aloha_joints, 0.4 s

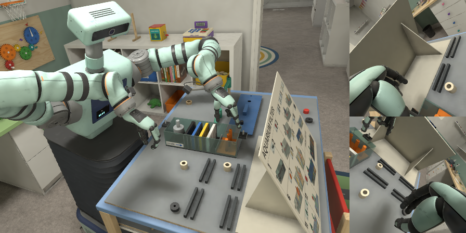R joints 153 74 -112 140 101 -79 121, 460 -133 920, 0 0 -100, 100 0 0, 17, tips 12 24 105, 20 54 105, 5 55 106. L joints 106 59 -67 109 86 -86 88, 617 76 908, 12 -3 -99, -96 27 -12, 50, tips 13 3 104, 13 -83 105, 5 -37 62. Torso joints 96. Base. Camera 886 -554 1364, -52 68 -52, 83 55 -11
[1.854, 1.036, -1.176, 1.896, 1.499, -1.500, 1.529, 0.62, 0.013, 0.003, 0.104, 0.013, -0.083, 0.105, 0.005, -0.037, 0.062, 2.668, 1.297, -1.951, 2.446, 1.762, -1.387, 2.110, 0.21, 0.012, 0.024, 0.105, 0.020, 0.054, 0.105, 0.005, 0.055, 0.106, 0.096, 0.000, 0.000, 0.000]

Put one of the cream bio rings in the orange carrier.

[1.722, 0.942, -1.031, 1.703, 1.576, -1.120, 0.735, 0.32, 0.013, -0.012, 0.105, 0.013, -0.064, 0.105, 0.005, -0.037, 0.062, 2.667, 1.297, -1.951, 2.446, 1.762, -1.387, 2.109, 0.22, 0.013, 0.025, 0.105, 0.020, 0.054, 0.105, 0.005, 0.054, 0.106, 0.096, 0.000, 0.000, 0.000]
